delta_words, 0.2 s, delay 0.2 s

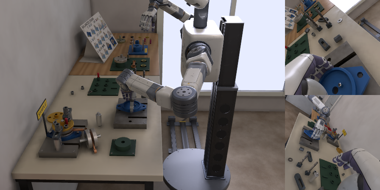R 39 561 1875, -11 95 -28, -36 -30 -88, 96, tips 15 -12 123, 21 106 124, 4 106 125, -13 107 122, -28 104 102. L -60 782 1321, 1 100 1, -2 1 -100, 89, tips 15 8 124, 21 -96 126, 4 -97 125, -12 -92 121, -27 -92 108. Camera 842, -1 48 88, 100 1 0

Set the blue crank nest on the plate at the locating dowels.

R right 0t500500500 L left 1 down 9 close 15t500472503i499516501m500511500r501504500l500500500
